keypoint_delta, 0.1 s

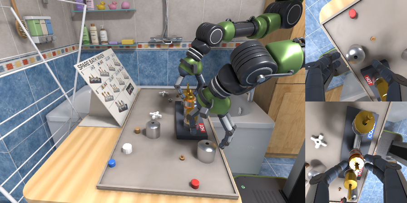R 145 278 645, 5 100 1, 98 -5 20, 40, tips 0 -29 145, 12 28 146, -12 27 146. L 156 314 415, 0 100 0, -78 0 62, 74, tips 0 46 145, 12 -45 146, -12 -45 147. Base. Camera 406, -1 43 90, 100 3 0

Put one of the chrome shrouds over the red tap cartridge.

R500500500505499504496500497t500504500i500496500m500496500 L500500500t500500500i500500500m500499500
